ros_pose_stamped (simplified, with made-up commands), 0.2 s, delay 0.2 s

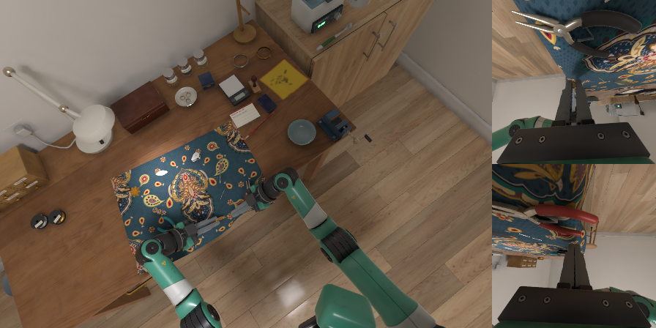R 527 59 774, 5 79 -61, -100 7 0, 0. L 534 135 784, 6 -74 -67, 100 8 0, 6. Base. Camera 359 4 1697, 32 -7 -95, -47 -88 -10
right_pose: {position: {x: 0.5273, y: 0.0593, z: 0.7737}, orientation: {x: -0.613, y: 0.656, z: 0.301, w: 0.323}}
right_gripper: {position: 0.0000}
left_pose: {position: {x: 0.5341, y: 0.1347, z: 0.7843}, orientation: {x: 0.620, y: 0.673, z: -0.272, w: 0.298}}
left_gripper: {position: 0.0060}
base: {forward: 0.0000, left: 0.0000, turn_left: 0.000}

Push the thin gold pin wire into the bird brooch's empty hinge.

right_pose: {position: {x: 0.5270, y: 0.0600, z: 0.7758}, orientation: {x: -0.613, y: 0.656, z: 0.300, w: 0.322}}
left_pose: {position: {x: 0.5330, y: 0.1352, z: 0.7867}, orientation: {x: 0.620, y: 0.673, z: -0.274, w: 0.298}}
left_gripper: {position: 0.0033}
base: {forward: 0.0000, left: -0.0001, turn_left: 0.000}
